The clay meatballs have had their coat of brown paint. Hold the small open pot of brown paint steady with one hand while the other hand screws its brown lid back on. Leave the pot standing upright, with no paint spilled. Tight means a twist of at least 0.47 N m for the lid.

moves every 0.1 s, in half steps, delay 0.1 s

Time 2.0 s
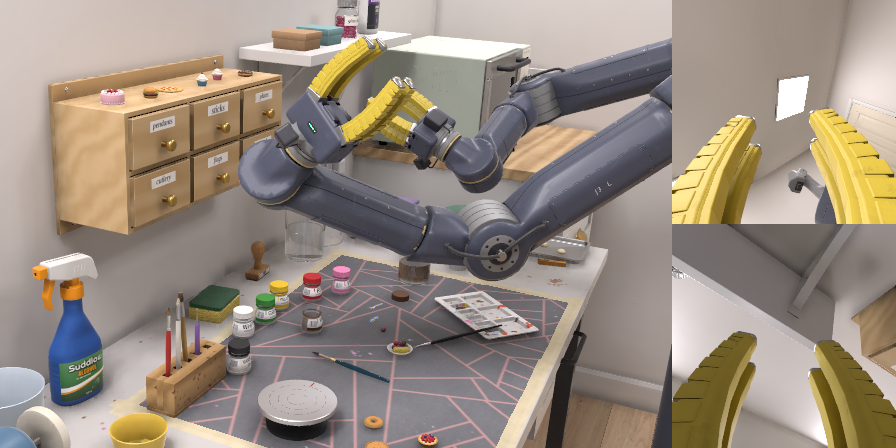C519 R530569656426444538437537431051e615580707 L519534527563424482556560443047e564605546

R636474410536500569500e504546462 L525506668419498511500
R646488405536500569500e503542460 L531524665419498513500
R652504403533500566500e511548460 L538542658420496516500
R655518405533500563500e518556464 L544562652421496520500
R642528415529500556500e522554469 L548582640421496526500
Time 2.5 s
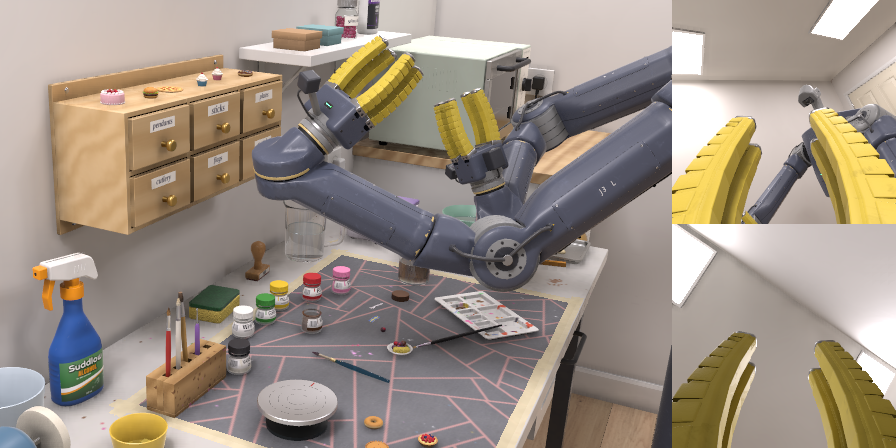C519 R564566634466408517423517438051e616589699 L526540565570435530553519417047e566606541

R622532430524500549500e518542476 L551600628420496533500
R592528447519500538500e511526483 L550618608420496539500
R562520466514502525500e508518489 L549636590420498544500
R532510481509502514500e506510494 L540650562423498553500
R513504493 L529658534424500563500
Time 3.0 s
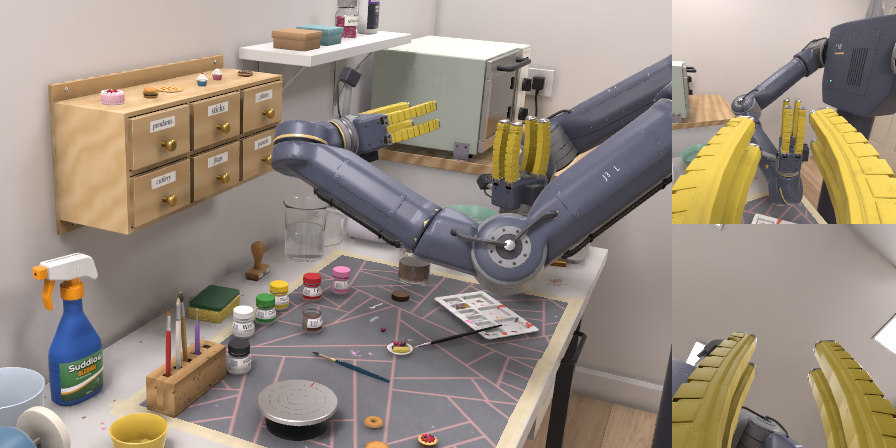C519 R590573620499400500420501440051e621599693 L540574596581501558556474422047e565599523

L510654501427500568500
L493646473431502576500
L470628448437506581500
L449606427443512584500
L429574413450516585500
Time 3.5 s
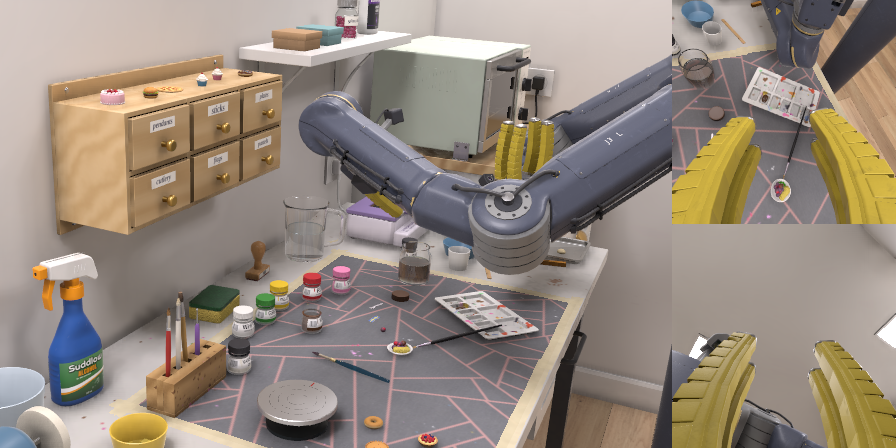C519 R590573620500400500420500440051e621599693 L538608590560572536571473435047e561586510

L414544405457520587500e501438445
L417516416467520577500e505448452
L432498435475518560500e505448458
L453496465485512538500e500462475
L473508493
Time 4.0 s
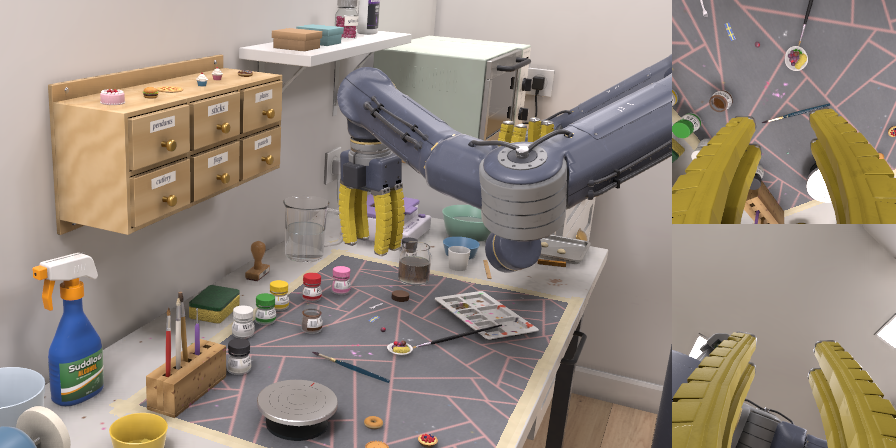C519 R590573620500400500420500440051e621599693 L519615570504600502569499428047e561570497

L478530517
L471550533e483516537
L462564544e478520551
L454570550
L452570554e479530567
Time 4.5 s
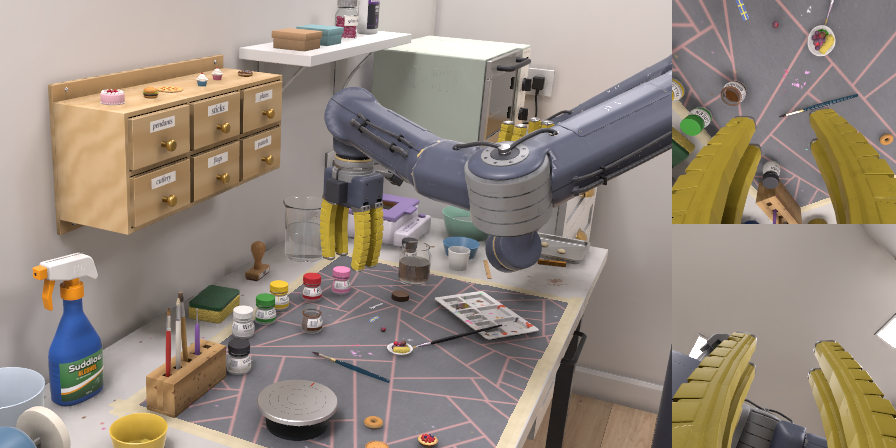C519 R590573620500400500420500440051e621599693 L510627576501600500568499427047e558571503

L454562553e479518567
L457550547e481516562
L462544541
L471534533
L480522523e493504530
